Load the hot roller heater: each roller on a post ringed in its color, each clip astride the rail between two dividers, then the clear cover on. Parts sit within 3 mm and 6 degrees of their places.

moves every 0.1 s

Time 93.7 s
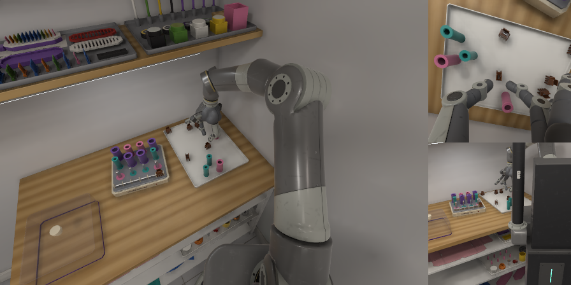C549 R490667410490599494434498575026t500474676i530623659m500524678r470618662e541558335

hold
hold
hold
hold
R501510500500501500500
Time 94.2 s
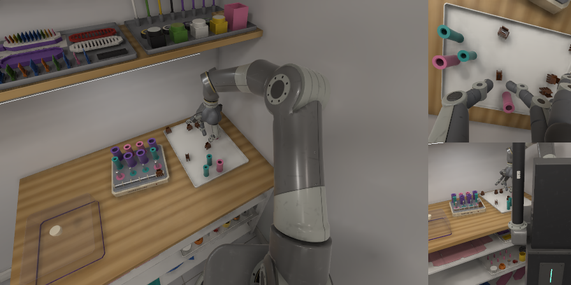C549 R491668410491599494437499577026t500474676i530623659m500524678r470618662e540558335

R501521500500503500500
R501527500
R500526500t500504500i500502498m500495500r500506494
R500519499t500505500
R500511499t500505500m500495500
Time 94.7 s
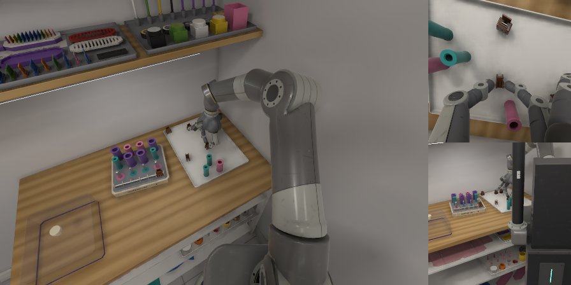C549 R491680410491599494439499579020t500477676i530622659m500520678r470619662e540563339

R500504500t500505500m500494500
Rt500505500m500494500
Rt500501500m500499500
R501499500i500502498m500498498r500505496
R500490500i500501499m500498498r500504497
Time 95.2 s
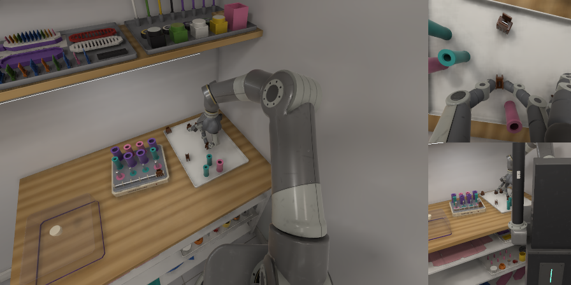C549 R491681410491599494439499579014t500480676i530621660m500518678r470620661e540563339

R499478500i500501499
R496465497501495500500i500501499r500501499
R492461493500488500500
R483473487500478500500
R476488482500469500500m500499500r500499501e496499499
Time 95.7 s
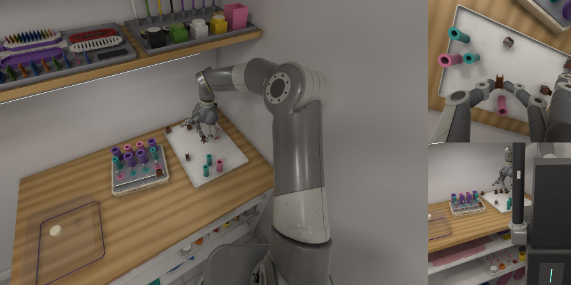C549 R485665406492599494421498561015t500479676i530619662m500517678r470622659e539556334

R472496479499465500500
R473497479499464500500
R472498479500464500500
R472498479500464500500t500502499m500498499
R473497479500465499500
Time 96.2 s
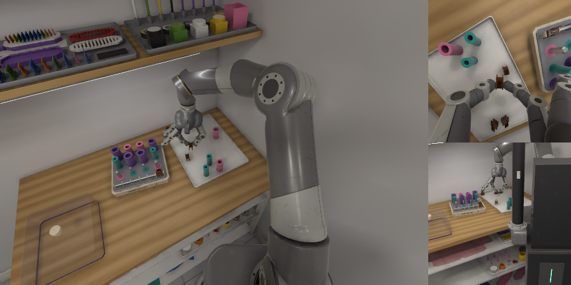C549 R470663394498599490400498495014t500480676i530619662m500518678r470621660e534556334

R473497478500465499500r500500499
R473497478500465500500
R473497479499465500500r500501499
R473497479499465500500r500499501
R472497478500464500500
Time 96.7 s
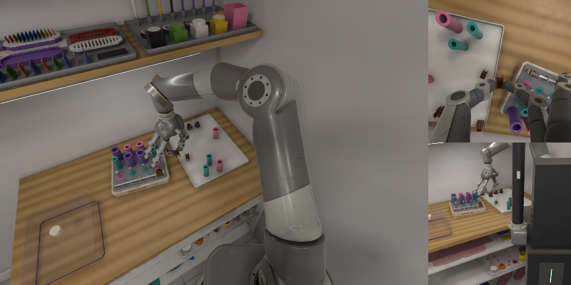C549 R456662382506599491426498433014t500480676i530619662m500518678r470621660e526557334

R473497478500464500500e488502499
R474497478500465500500
R473498479500465500500
R473497478500465500500
R473497477500465500500
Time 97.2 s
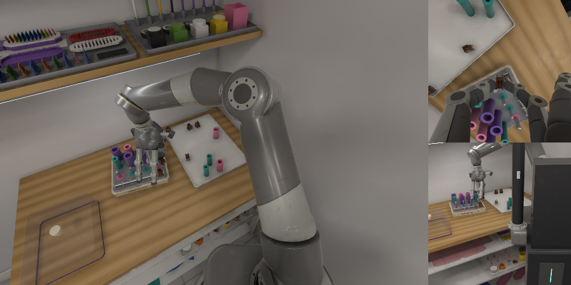C549 R442660371510599496479498402014t500480676i530619662m500518678r470619661e518557333

R474498478500465501500
R477503481500468501500
R481508484500474500500
R488513490500485500500
R496514496500495500500e498508506
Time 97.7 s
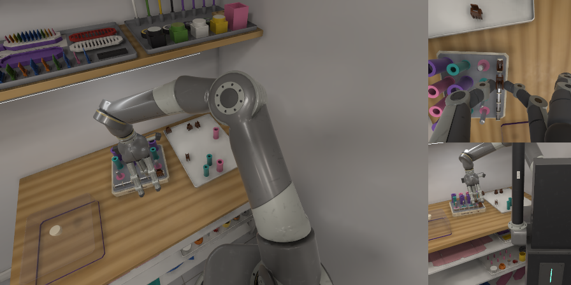C549 R431664362511599502532498405014t500480676i530619662m500518678r470619661e511559332

R500509499500499501500
hold
hold
hold
R501500501
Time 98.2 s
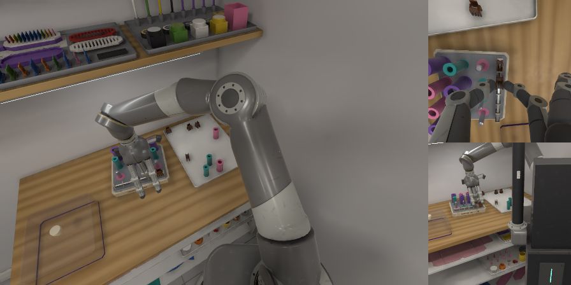C549 R431666362510599502532498405014t500480676i530619662m500518678r470619661e512561333

hold
hold
hold
R500503500500499500500
R501506500
R501507500
